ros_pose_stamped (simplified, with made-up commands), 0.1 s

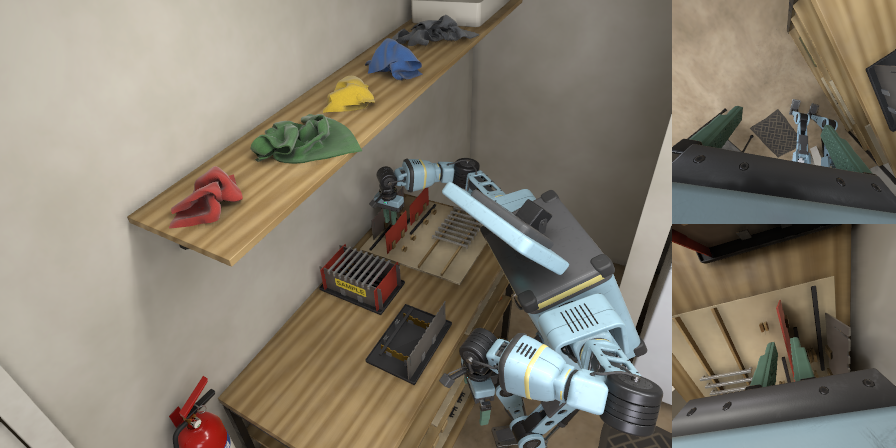R 413 -592 981, 0 1 -100, 76 -65 -1, 20. L 365 318 1085, 0 0 -100, 0 -100 0, 110. Base. Camera 643 1025 2275, 0 -79 -62, -98 11 -14
right_pose: {position: {x: 0.4128, y: -0.5923, z: 0.9813}, orientation: {x: -0.908, y: -0.418, z: -0.001, w: 0.004}}
right_gripper: {position: 0.0198}
left_pose: {position: {x: 0.3647, y: 0.3178, z: 1.0846}, orientation: {x: 1.000, y: 0.000, z: 0.000, w: 0.000}}
left_gripper: {position: 0.1100}
base: {forward: 0.0000, left: 0.0000, turn_left: 0.000}

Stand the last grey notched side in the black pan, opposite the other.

right_pose: {position: {x: 0.4132, y: -0.6452, z: 0.9813}, orientation: {x: -0.908, y: -0.418, z: 0.000, w: 0.001}}
left_pose: {position: {x: 0.3649, y: 0.3176, z: 1.0845}, orientation: {x: 1.000, y: 0.000, z: 0.000, w: 0.000}}
base: {forward: 0.0001, left: 0.0000, turn_left: 0.000}
